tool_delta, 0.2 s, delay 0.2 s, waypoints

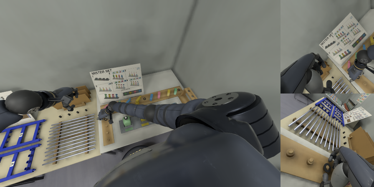R -288 816 285, 0 100 0, -99 0 -12, 22, tips 16 21 107, 17 72 107, 6 44 74, -10 40 66, -22 39 60. L -336 457 250, 0 100 0, 5 0 -100, 24, tips 16 -20 106, 17 -74 107, 6 -44 74, -10 -40 66, -21 -39 59. Base. Head -31 56. Camera 829, 0 83 56, 100 0 0

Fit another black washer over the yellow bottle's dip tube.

R500500499500500500496t501504500i500496501m500500499r500500500l500500500 L501500499500500501499t500499500m500500500r500500500l500500499 B500500500
